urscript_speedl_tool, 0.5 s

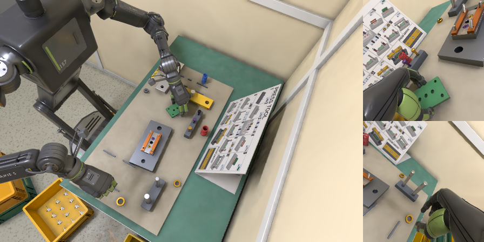R -204 796 167, 0 100 0, 93 0 -37, 11, tips 15 28 125, 15 66 125, 6 43 74, -10 40 66, -22 39 59. L 43 944 571, 0 100 0, -58 0 81, 52, tips 15 -13 124, 24 -80 125, 6 -81 125, -10 -41 57, -21 -40 52. Base. Camera 972, 6 88 46, 100 -7 0

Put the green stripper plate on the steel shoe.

speedl(in_tool([0.000, -0.001, 0.000, 0.00, 0.00, 0.00]), a=5) # right
rq_move(226) # right
set_thumb([0.000, 0.000, 0.000]) # right
set_index([0.000, 0.000, 0.000]) # right
set_middle([0.000, 0.000, 0.000]) # right
set_ring([0.000, 0.000, 0.000]) # right
set_little([0.000, 0.000, 0.000]) # right
speedl(in_tool([0.000, 0.000, -0.012, 0.00, 0.00, 0.00]), a=5) # left
rq_move(156) # left
set_thumb([0.000, 0.000, 0.000]) # left
set_index([0.000, 0.000, 0.000]) # left
set_middle([0.000, 0.000, 0.000]) # left
set_ring([-0.002, -0.002, -0.002]) # left
set_little([-0.001, -0.003, -0.003]) # left
set_base([0.000, 0.000, 0.000])
